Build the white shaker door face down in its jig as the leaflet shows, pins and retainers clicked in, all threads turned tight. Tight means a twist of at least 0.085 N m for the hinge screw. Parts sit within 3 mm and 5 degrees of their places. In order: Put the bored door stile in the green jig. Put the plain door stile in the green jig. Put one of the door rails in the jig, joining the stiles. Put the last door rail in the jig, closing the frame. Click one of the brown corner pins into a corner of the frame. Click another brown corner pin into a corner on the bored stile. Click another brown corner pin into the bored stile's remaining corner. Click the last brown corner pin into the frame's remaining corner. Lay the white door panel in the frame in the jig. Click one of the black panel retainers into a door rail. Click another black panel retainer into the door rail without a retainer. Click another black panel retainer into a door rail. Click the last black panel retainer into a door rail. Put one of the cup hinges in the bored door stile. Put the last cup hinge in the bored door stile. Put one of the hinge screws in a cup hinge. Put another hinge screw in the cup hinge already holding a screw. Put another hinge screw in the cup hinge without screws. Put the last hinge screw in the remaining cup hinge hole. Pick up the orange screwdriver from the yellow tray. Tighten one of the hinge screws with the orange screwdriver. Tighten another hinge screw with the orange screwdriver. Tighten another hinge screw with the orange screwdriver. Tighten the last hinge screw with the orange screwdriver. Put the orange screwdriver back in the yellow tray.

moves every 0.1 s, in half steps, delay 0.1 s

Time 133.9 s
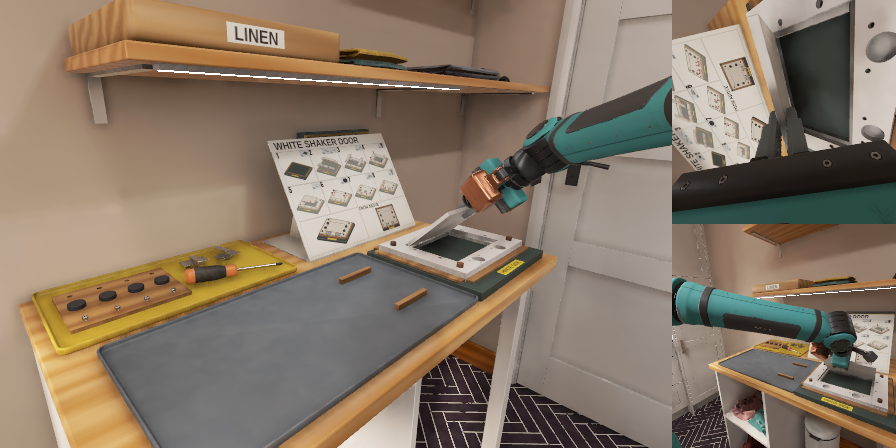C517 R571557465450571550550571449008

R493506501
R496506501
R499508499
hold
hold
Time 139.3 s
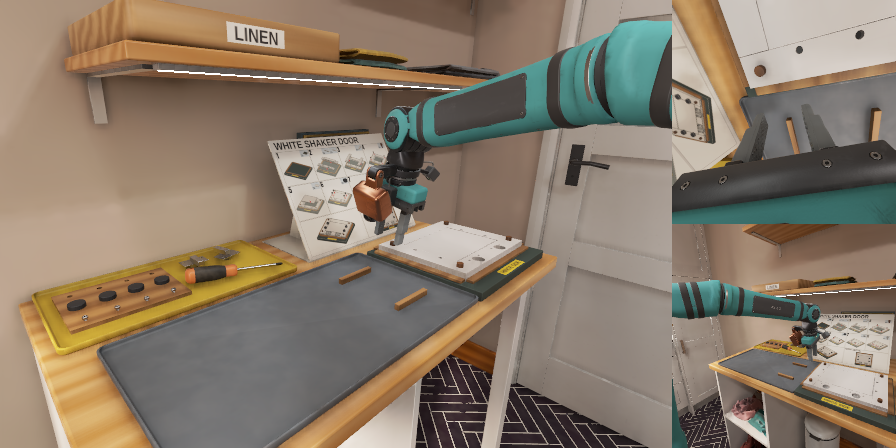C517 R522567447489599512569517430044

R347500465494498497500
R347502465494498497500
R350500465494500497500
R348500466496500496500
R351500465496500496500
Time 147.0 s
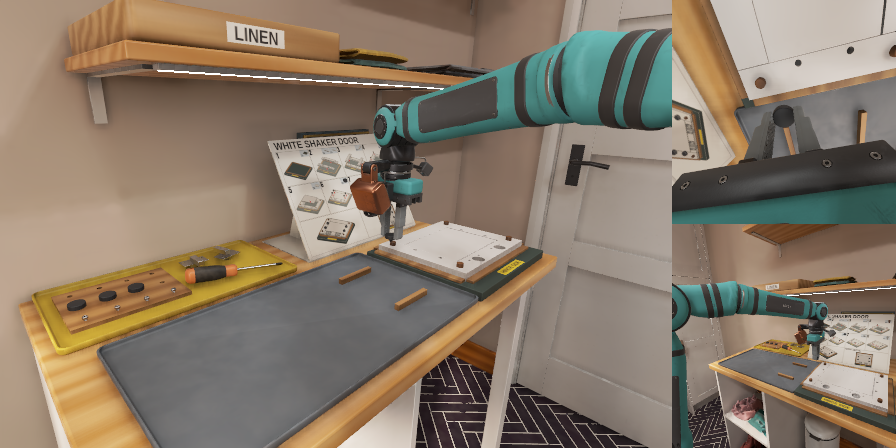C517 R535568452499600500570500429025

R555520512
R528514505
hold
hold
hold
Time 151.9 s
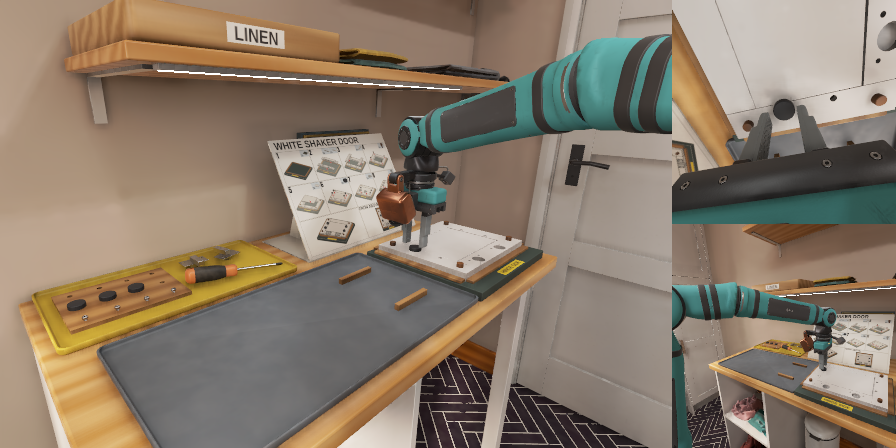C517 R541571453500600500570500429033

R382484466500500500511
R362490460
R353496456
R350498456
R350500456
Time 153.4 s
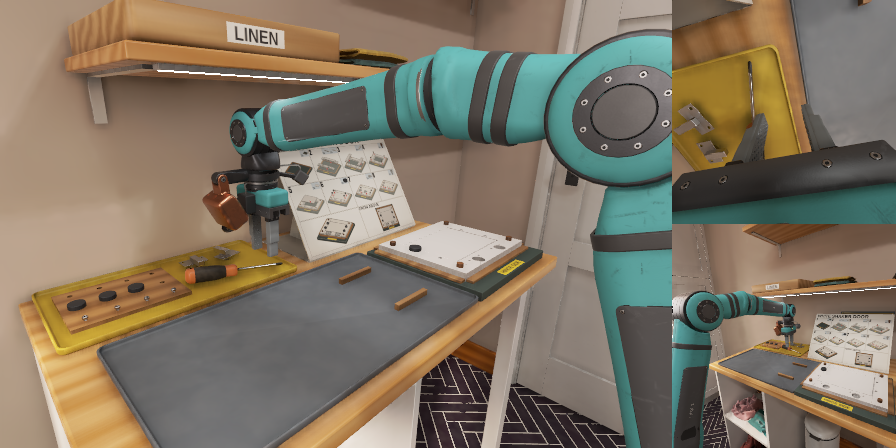C517 R458569430501600500570500429044

R350500456
R351500455
R353502456
R353506456
R354516457
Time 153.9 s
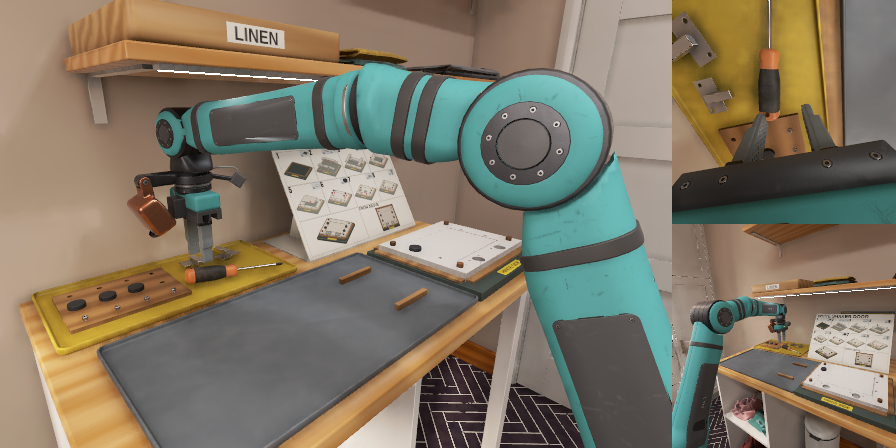C517 R429569422501600500570500429044

R360526457
R382536463
R411540471
R446532481
hold
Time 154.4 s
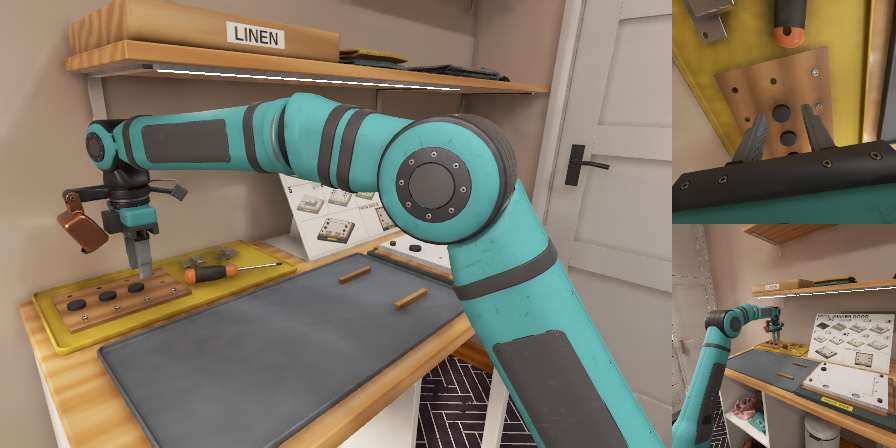C517 R406576415501600500570500429044

hold
hold
R501500499
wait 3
R504498499
hold
hold
R503510500
R503520500
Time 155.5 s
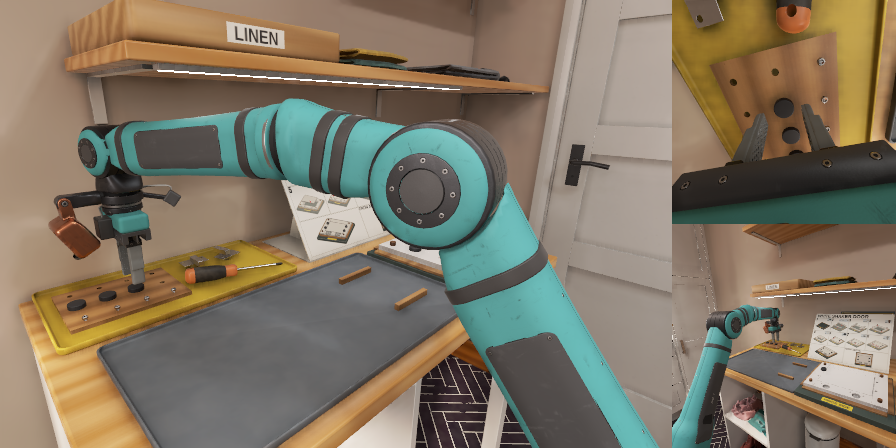C517 R405577415500600500570500429044

R503530500
R504532499
hold
hold
hold
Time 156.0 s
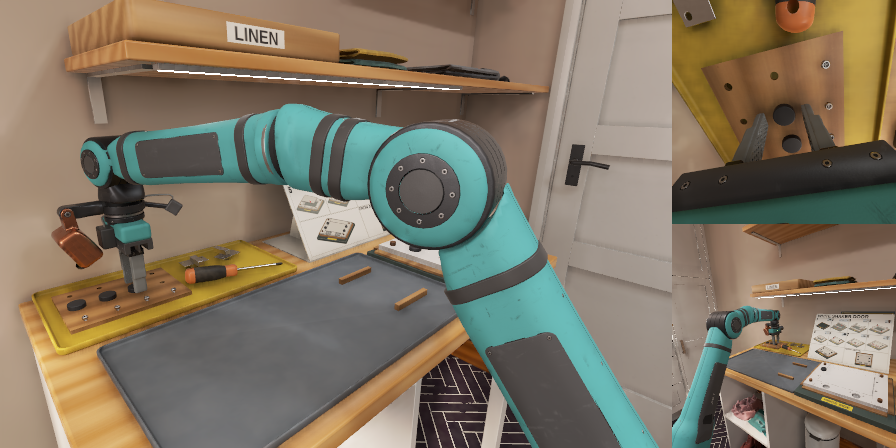C517 R406582415500600500570500429044

R501502499
R501500499500500500460
R501500499500500500460
R501500499500500500471
hold
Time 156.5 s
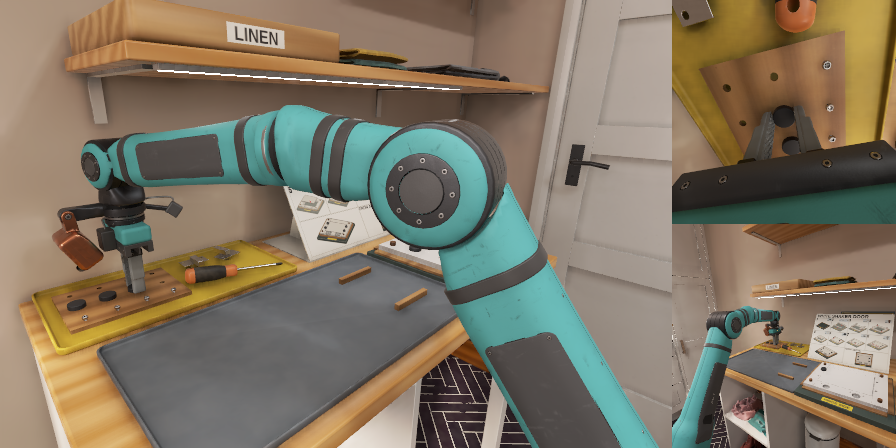C517 R405582415500600500570500429025

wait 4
R504488499
R506476500
R518458504
R538446512
R571438522
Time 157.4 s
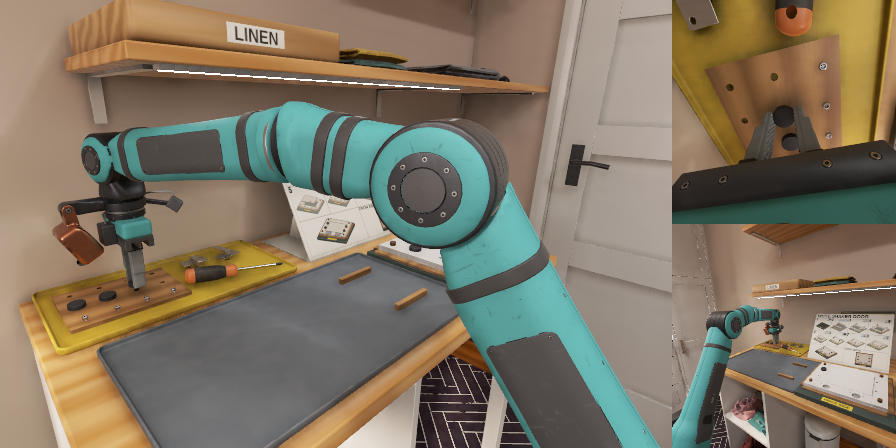C517 R407577416500600500570500429025

R599434533
R623444540
R636458544
R643474549
R646486548
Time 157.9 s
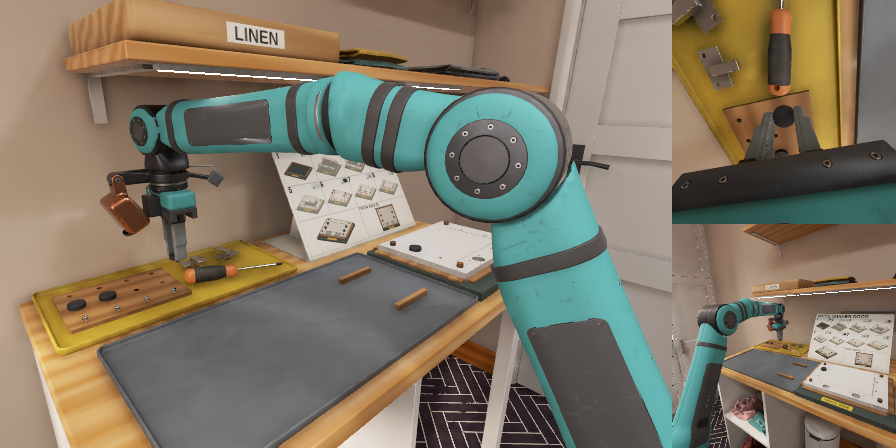C517 R429567423500600500570500429025

R647494550
R649498548
R649498549
R647498547
R646498548
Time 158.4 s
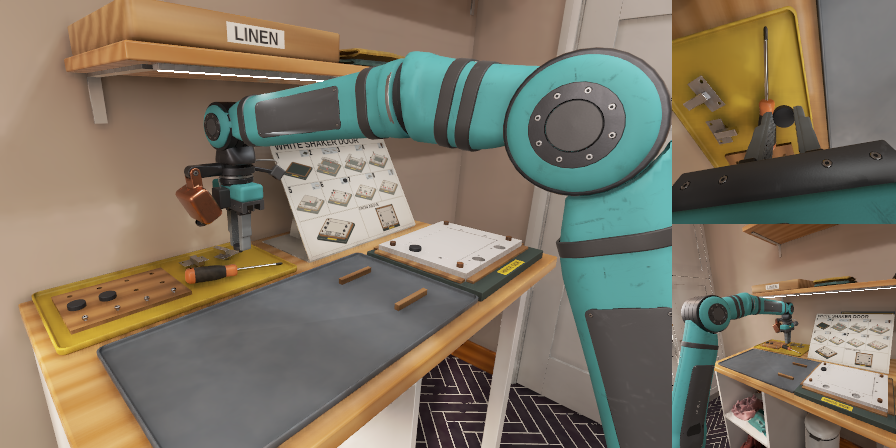C517 R457567433500600500570500429025

R646500548
R647500550
R649500548
R649498548
R647500550
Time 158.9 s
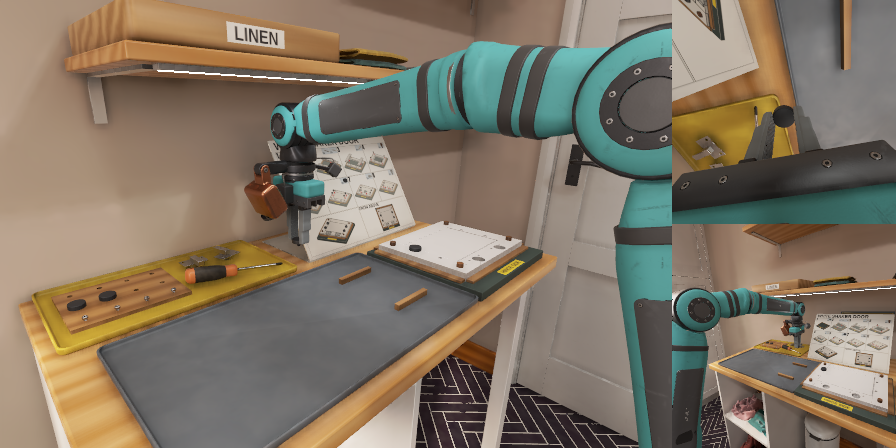C517 R486567443500600500570500429025

R646500548
R646500548
R646498548
R647500550
R647500550
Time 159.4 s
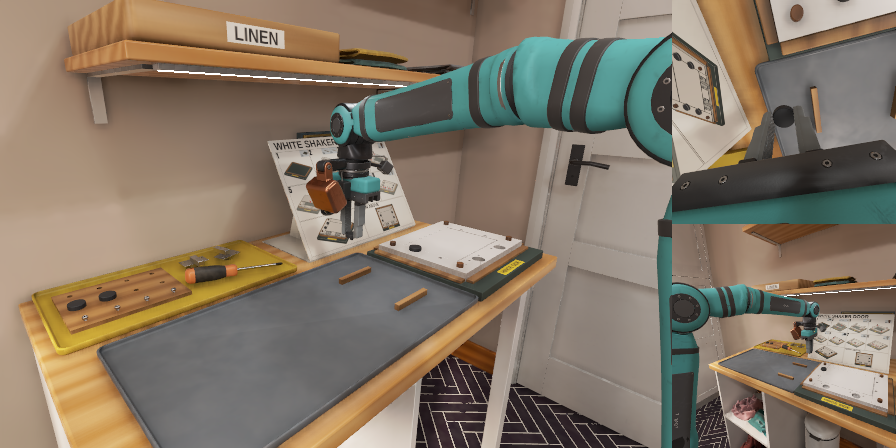C517 R514567453500600500570500429025

R646500548
R646500548
R646500549
R647500550
R647500550
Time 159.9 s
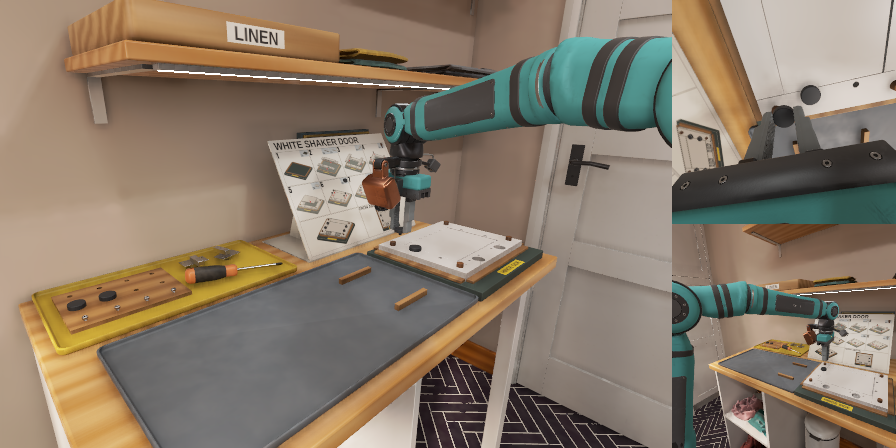C517 R542567463499600500570500429025

R647500550
R646500548
R646500548
R646502549
R645508550
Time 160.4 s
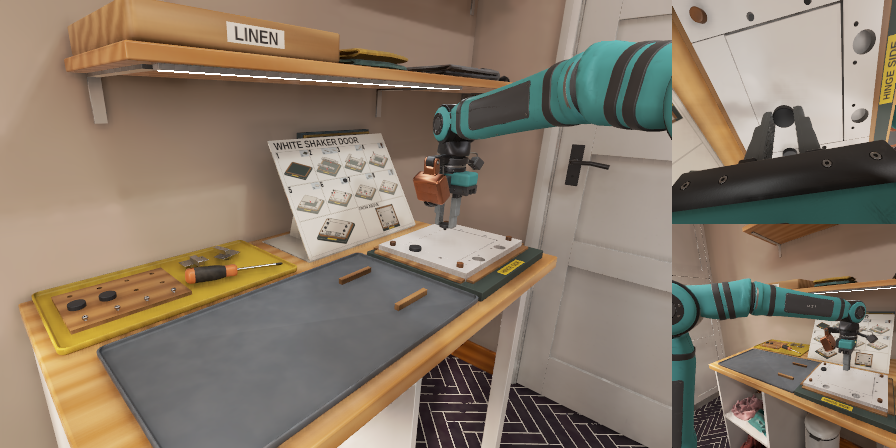C517 R570567472499600500570500429025

R640514549
R619520542
R594524530
R558522518
hold
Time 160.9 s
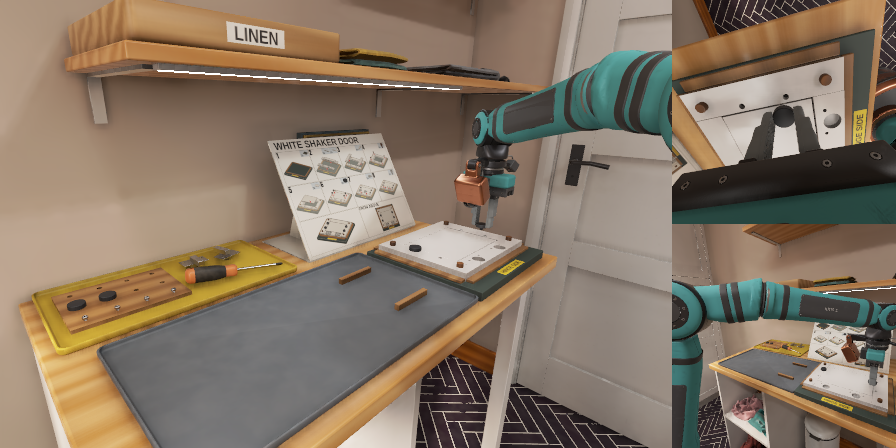C517 R592570480500600500570500429025

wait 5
R499500499
hold
R496502499
hold
R499502499
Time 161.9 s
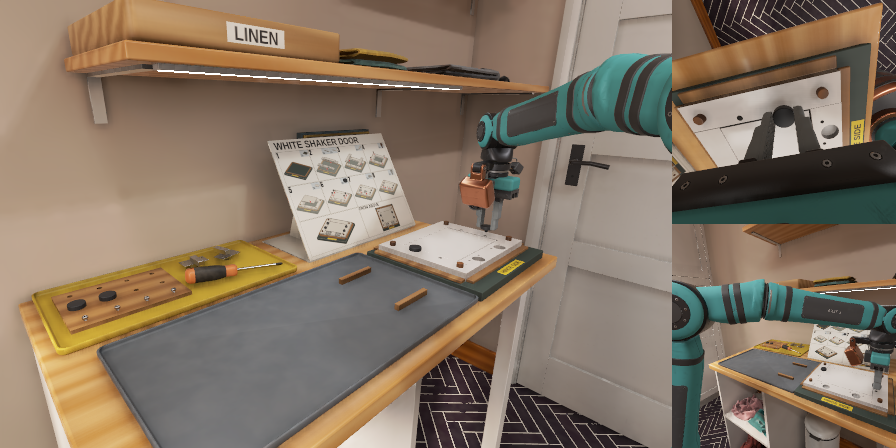C517 R593571480500600500570500429025

hold
hold
R500506497
R500512497
R500518497
R500518500
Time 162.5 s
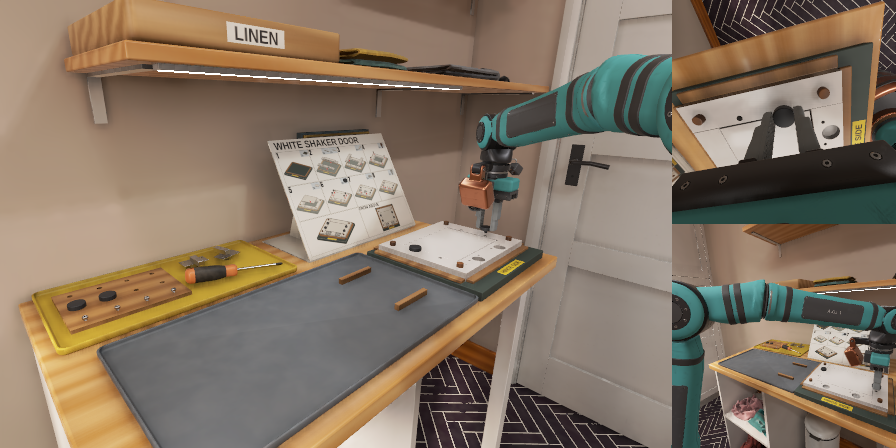C517 R593572480500600500570500429025

R500518500
R500516500
R500512497
R500508497
hold
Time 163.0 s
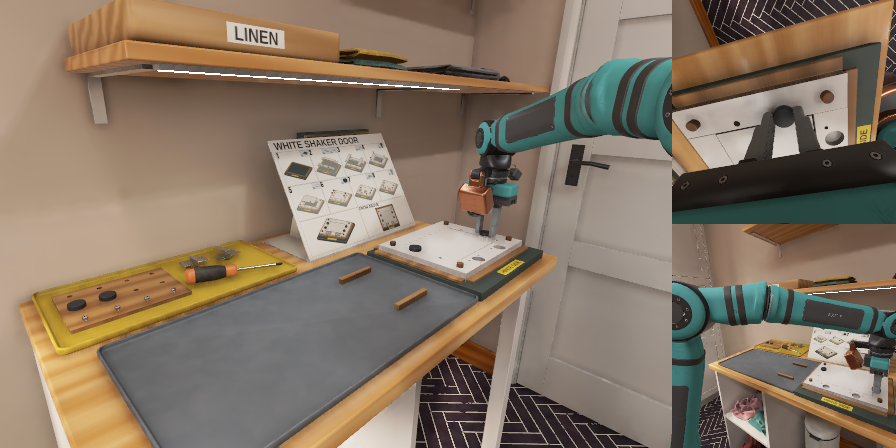C517 R593575481500600500570500429025

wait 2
R500506497
R500512497
R500516497
R500522497
R501526499
R500530500
R500532500
R500530500
R500522497
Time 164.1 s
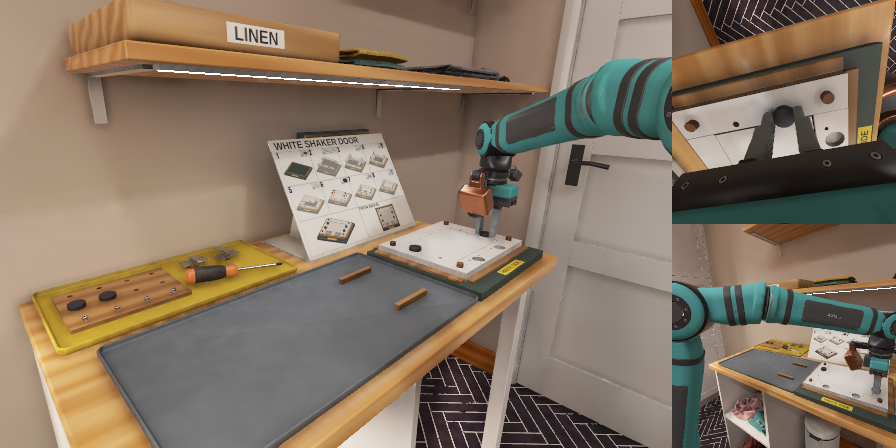C517 R593575481500600500570500429025

R500512497
R500506497
R500500497
hold
R500498497
hold
hold
R500498497500500500510
R500498497500500500508
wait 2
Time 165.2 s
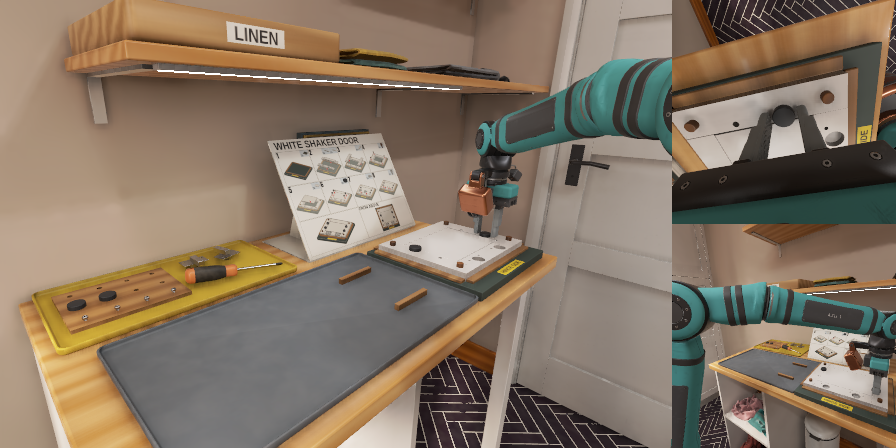C517 R593575480500600500570500429033

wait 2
R500488500
R497478497
R479470490
R455470481
R419476468
R391482457500500500511
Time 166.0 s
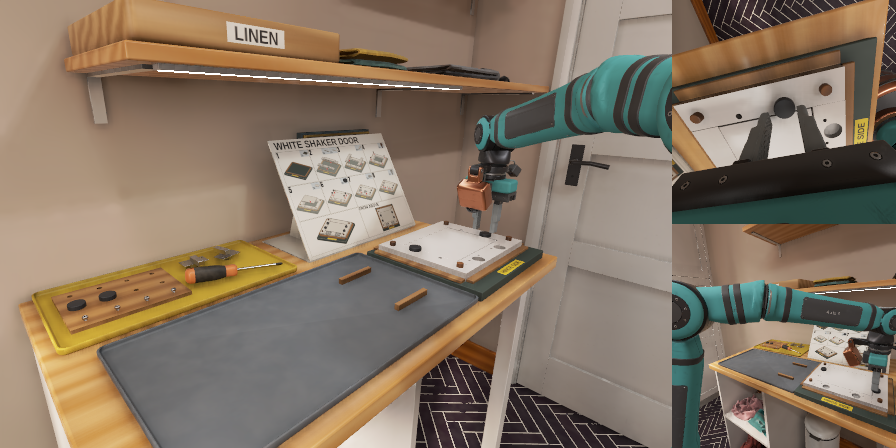C517 R590571479500600500570500429033

R371490449
R362496446
R358498445
R358500445
R358500445
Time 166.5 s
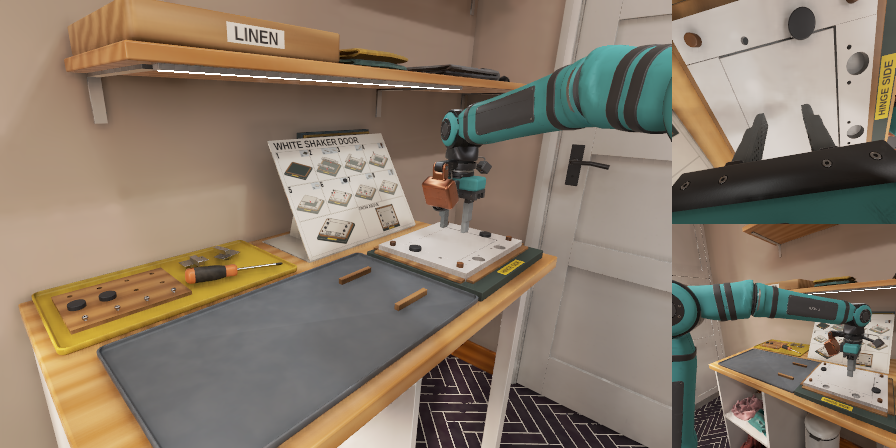C517 R565569470501600500570499429044

R358502445
R358500445
R357500443
R357500443
R358500445
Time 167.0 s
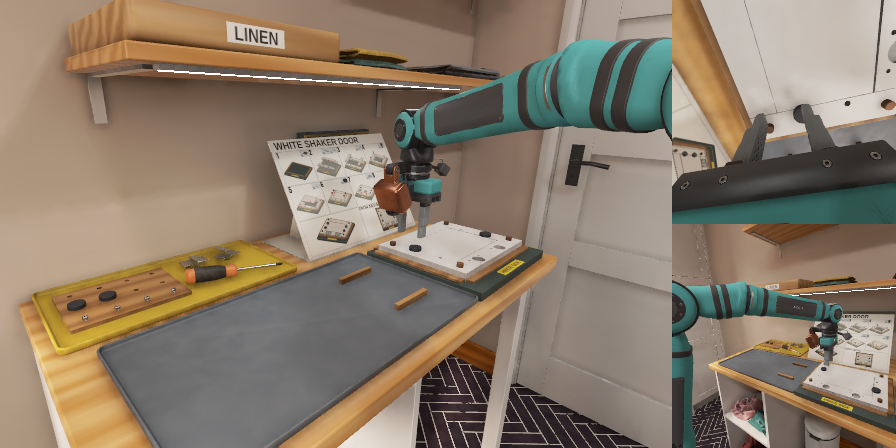C517 R537569459501600500570499429044

R358500445
R358500445
R358502445
R358502445
R358502445
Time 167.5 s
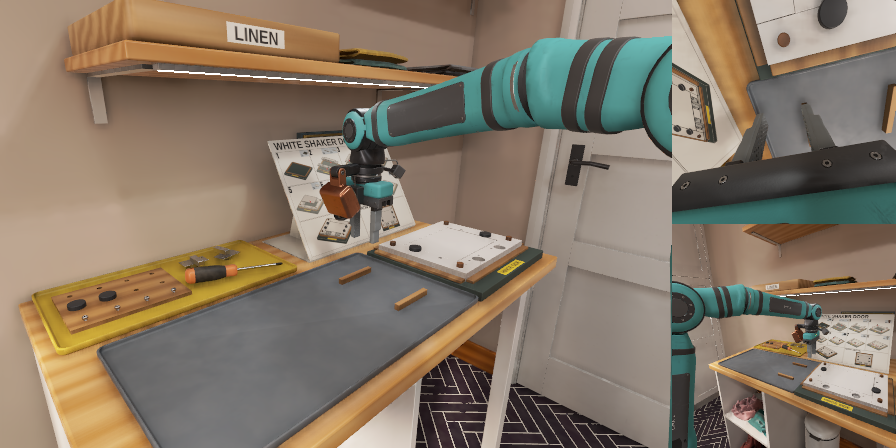C517 R510569449501600500570499429044

R358500445
R358500445
R358500445
R358500445
R358500445
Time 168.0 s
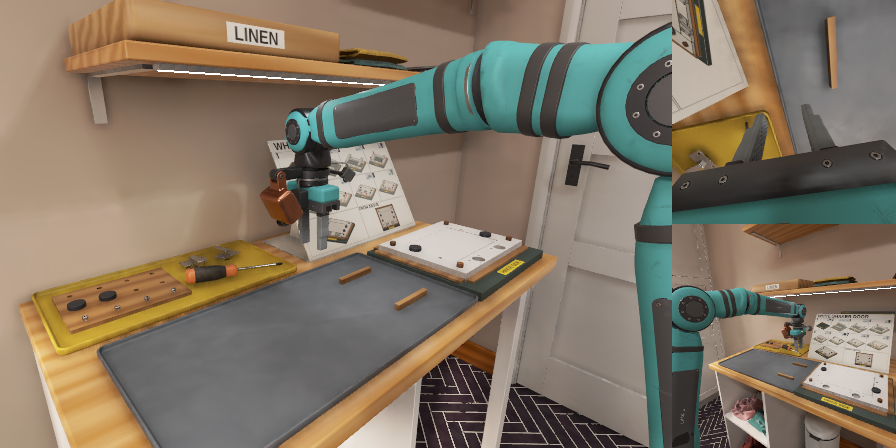C517 R482569439501600500570499429044

R359502446
R360500446
R359502446
R359500443
R359500443
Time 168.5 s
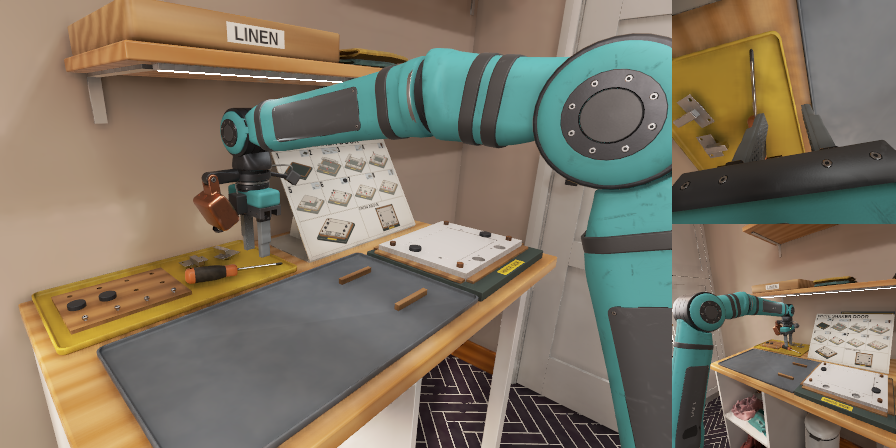C517 R454569428501600500570499429044

R359500443
R361500445
R359500446
R359502446
R360506446
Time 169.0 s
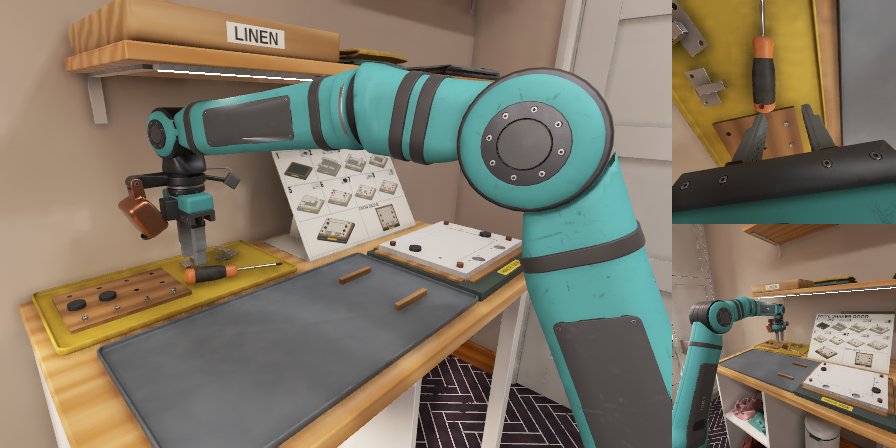C517 R427569418501600500570499429044

R362516443
R369526447
R389536456
R418540467
R450532479
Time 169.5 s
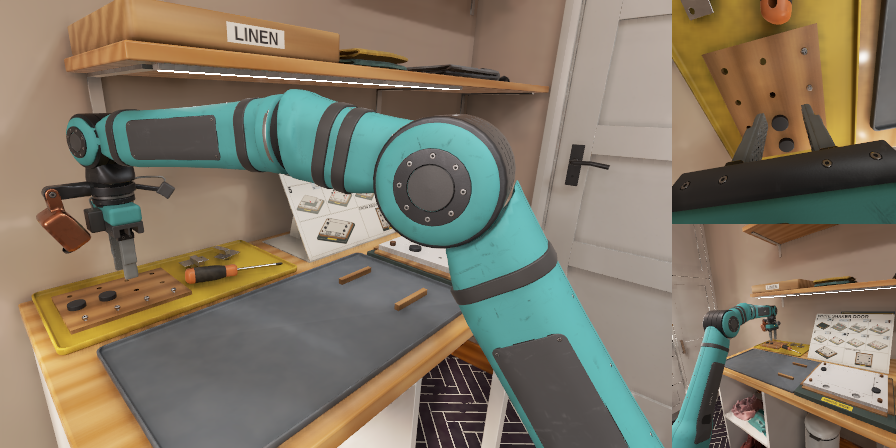C517 R401573408501600500570499429044

hold
hold
hold
hold
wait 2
R504498499
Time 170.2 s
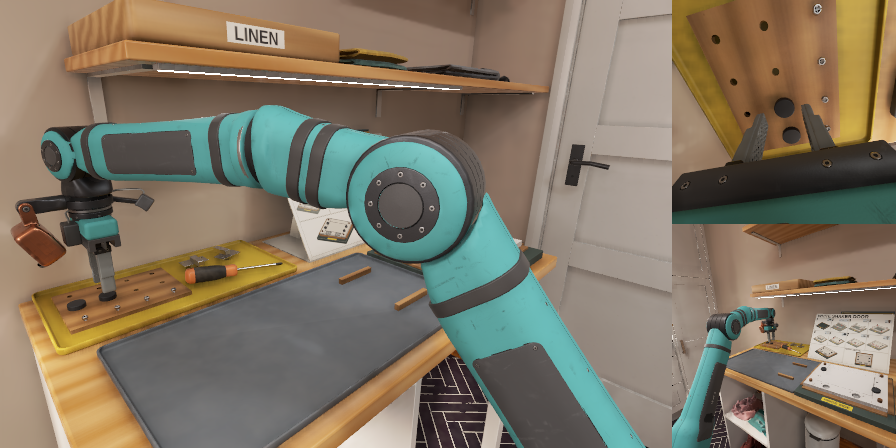C517 R397577407500600500570500429044

R506498500
hold
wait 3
R503510497
R503520497
R501530499
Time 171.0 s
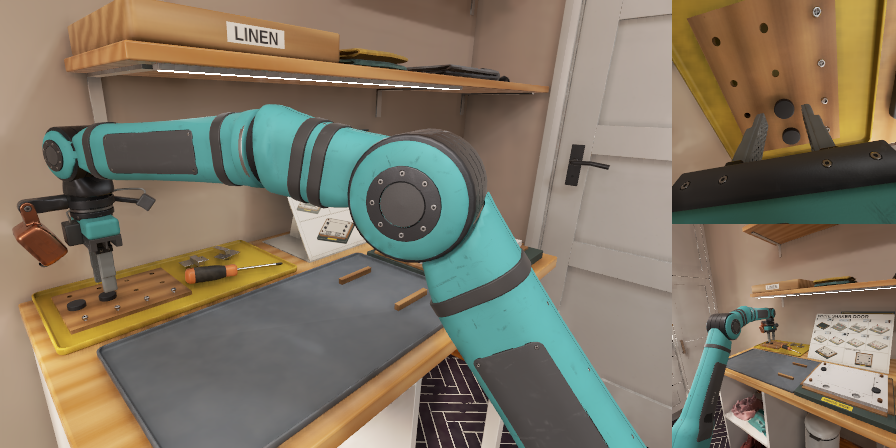C517 R397577407500600500570500429044

R501530499
R501524499
hold
hold
hold
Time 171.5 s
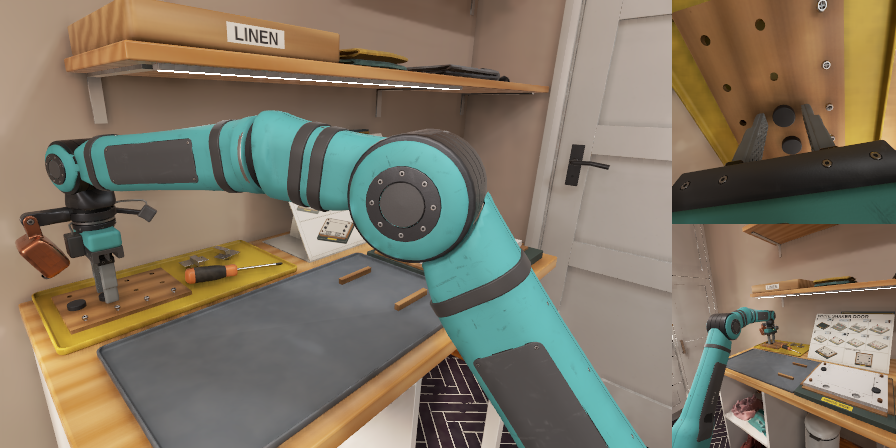C517 R397582407500600500570500429044

R503498500501500501460
R503498500501500501460
R503498500501500501462
hold
hold
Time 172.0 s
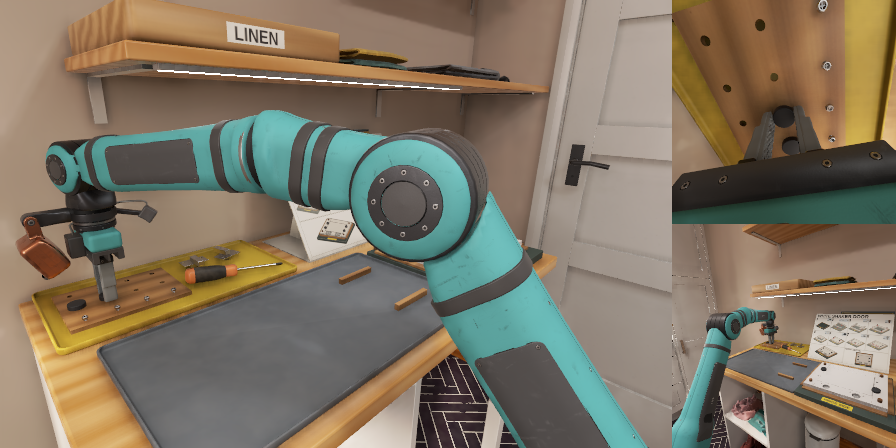C517 R397582407500600500570500429025

hold
R501488499
R504476499
R518460501
R538448507
R572438515
R602436522
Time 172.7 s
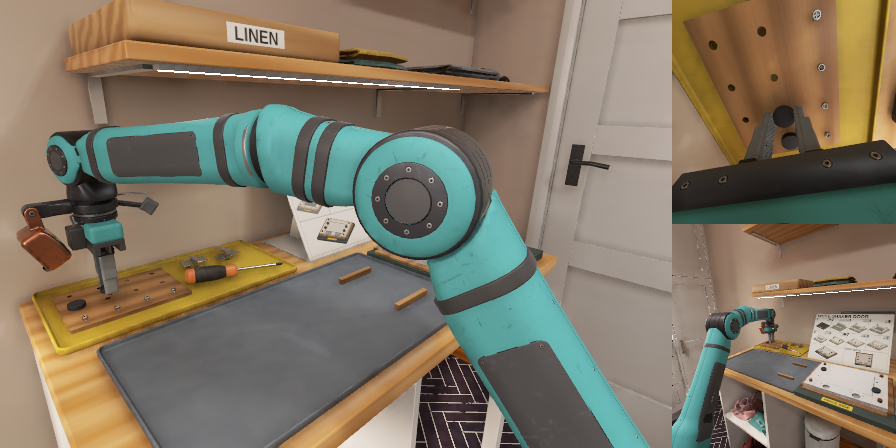C517 R400576407500600500570501429025

R628442527
R642456530
R649474531
R650486533
R652494531
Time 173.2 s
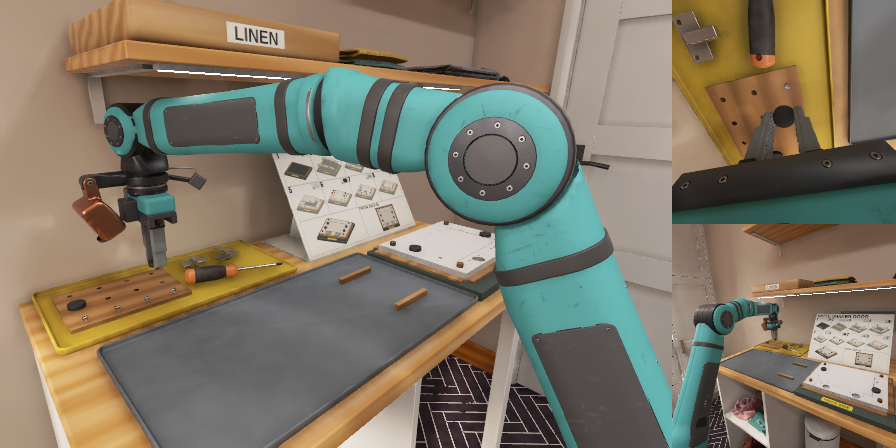C517 R424567413499600500570501429025

R652498534
R652498531
R653498533
R652498531
R653500533
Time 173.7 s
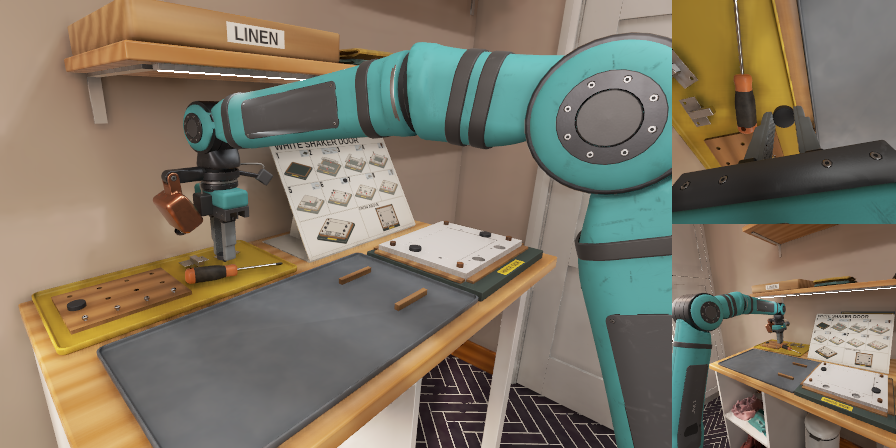C517 R453566420499600500570501429025

R652500531
R653500533
R650500533
R652498534
R650498533
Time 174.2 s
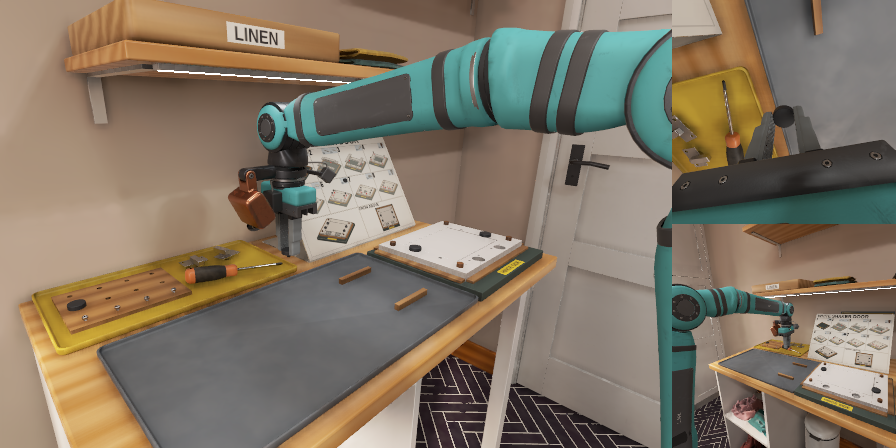C517 R482567426499600500570501429025

R653500533
R652500531
R653500533
R650500533
R650500533
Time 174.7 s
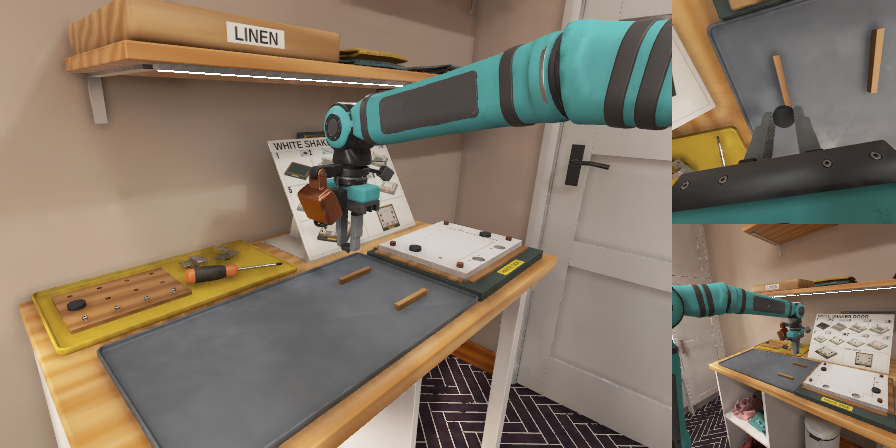C517 R511567433499600500570501429025

R650500533
R652502534
R652506534
R644512533
R625520527
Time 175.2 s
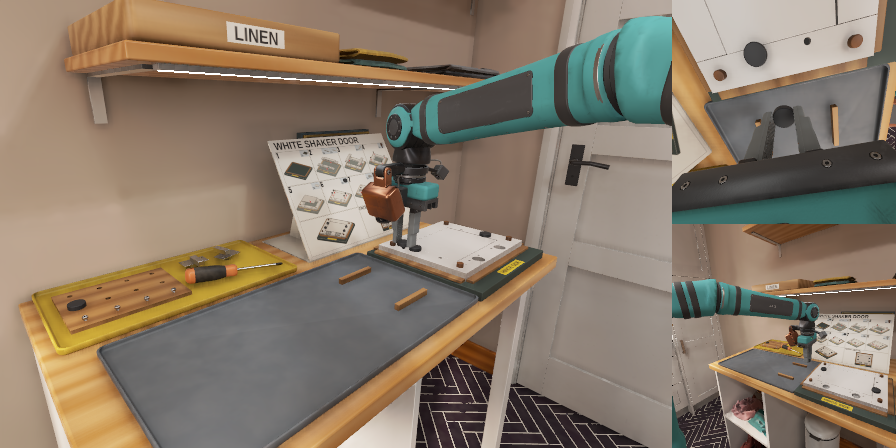C517 R540567440499600500570501429025

R596524522
R561522512
hold
hold
R503502500
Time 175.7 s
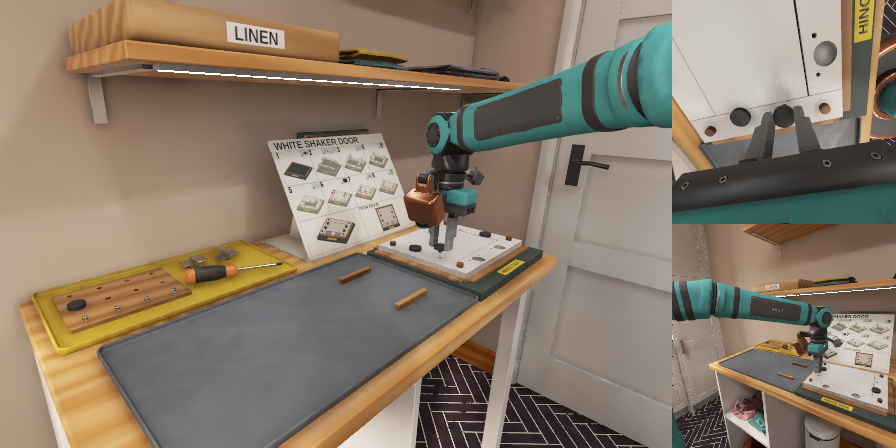C517 R556570443499600500570501429025

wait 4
R499502499
hold
hold
R499508499
R499514499
R500518497
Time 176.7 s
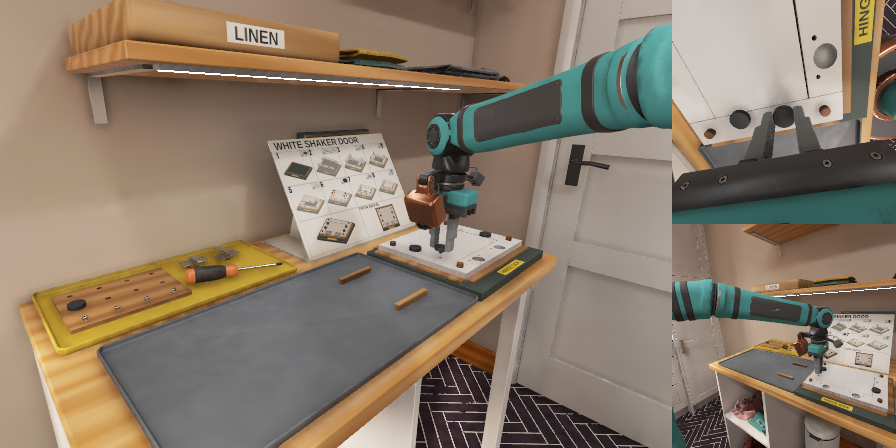C517 R556571443500600500570500429025

R500520497
R500518497
R500518497
hold
hold
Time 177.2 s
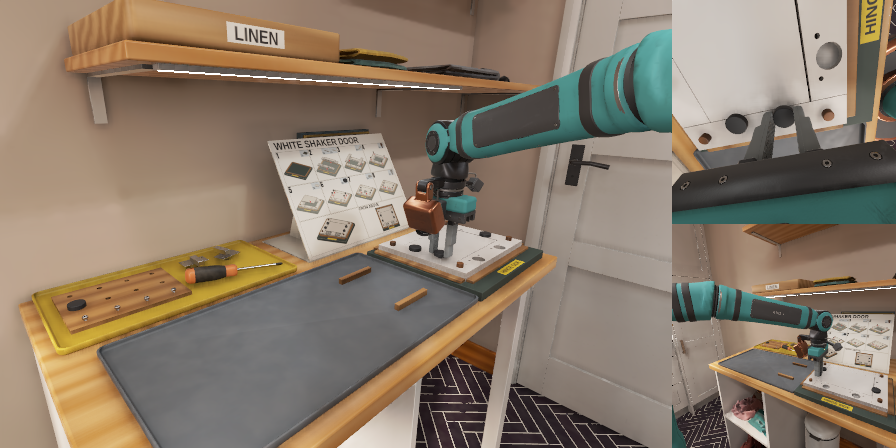C517 R555575443500600500570500429025

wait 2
R501506499
R501512499
R501518499
R501522499
R500526500
R500530500499500499500
R499530499
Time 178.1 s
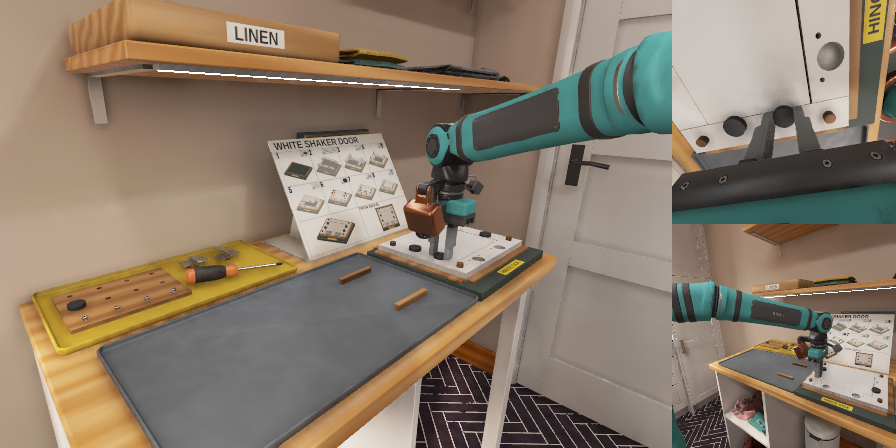C517 R555575443500600500570500429025

R499528499
R499522499
R499512499
R499506499
R500502500
R500500500
R501498499
R500498497
R500498497
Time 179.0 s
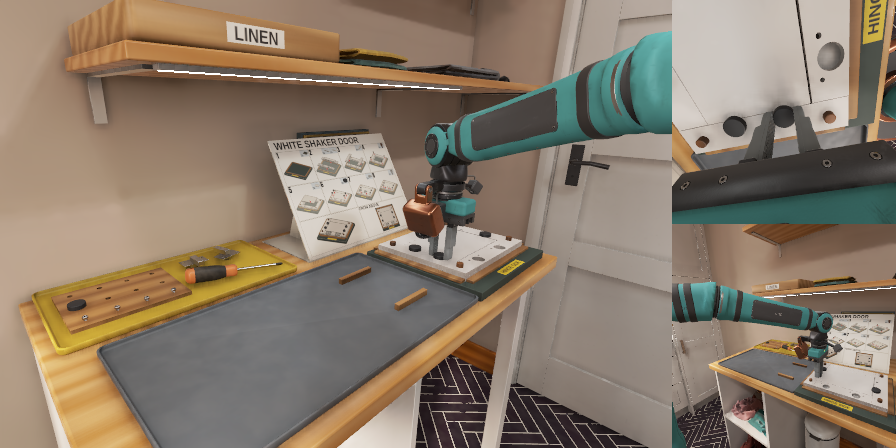C517 R555575443500600500570500429025

hold
hold
R500498497500500500510
R500498497500500500508
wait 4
R501490499
R497480497
